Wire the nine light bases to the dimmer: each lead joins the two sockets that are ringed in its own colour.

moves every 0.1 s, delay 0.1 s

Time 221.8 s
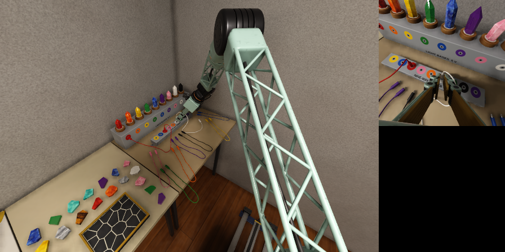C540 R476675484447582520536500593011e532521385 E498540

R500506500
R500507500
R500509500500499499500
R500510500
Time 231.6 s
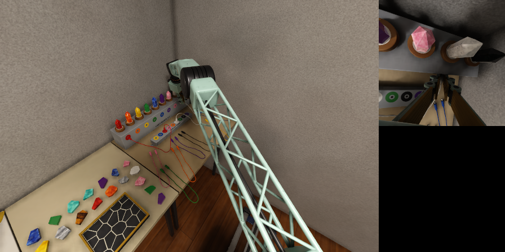C540 R481668536513594532555466576011e504565398 E498540

hold
hold
R497500503
R499500501502500501511
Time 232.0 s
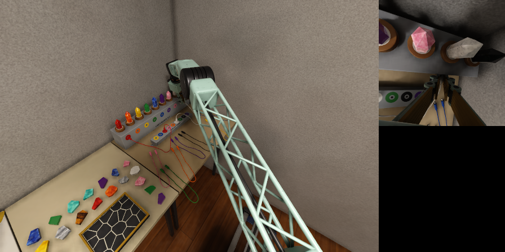C540 R481668536513594532555466576011e504565398 E498540

R499500501
hold
R500500500
R500499500
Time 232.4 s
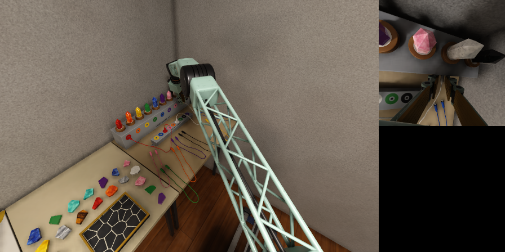C540 R481668536512593534555465576022e504563397 E498540

R500494498
R500488495
R499479492
R499475490
